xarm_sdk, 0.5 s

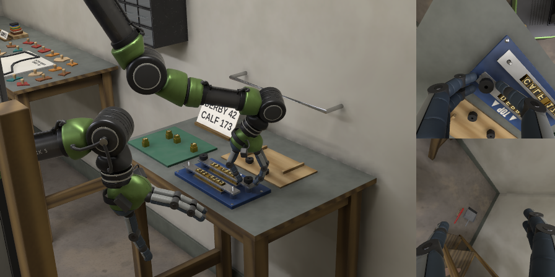R 362 -231 229, 67 -2 -74, 74 -2 67, 126, tips 0 -75 146, 12 74 147, -12 74 147. L 490 338 49, 3 0 -100, -99 15 -3, 33, tips 0 26 146, 12 -24 147, -12 -24 147. Base. Camera 548 -1251 888, -10 91 -41, 100 9 -4
right.set_servo_cartesian([361.8, -230.6, 228.9, 137.9, 0.0, 88.2])
right.set_gripper_position(850)
right.move_thumb(0.0, -74.9, 145.6)
right.move_index(11.5, 73.7, 146.7)
right.move_middle(-11.5, 73.7, 146.7)
left.set_servo_cartesian([489.6, 338.4, 49.4, -178.4, 0.3, -98.8])
left.set_gripper_position(221)
left.move_thumb(0.0, 25.9, 145.8)
left.move_index(11.5, -23.7, 146.9)
left.move_middle(-11.5, -24.2, 146.7)
base.move(0.0, 0.0, 0.0)

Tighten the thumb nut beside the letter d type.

right.set_servo_cartesian([361.2, -230.4, 229.1, 137.8, 0.0, 88.2])
right.move_index(11.5, 73.6, 146.8)
right.move_middle(-11.5, 73.6, 146.8)
left.set_servo_cartesian([488.7, 338.5, 49.7, -180.0, -0.1, -21.8])
left.set_gripper_position(224)
left.move_thumb(0.0, 26.1, 145.6)
left.move_index(11.5, -23.8, 147.0)
left.move_middle(-11.5, -23.5, 146.6)
base.move(0.1, 0.0, 0.0)
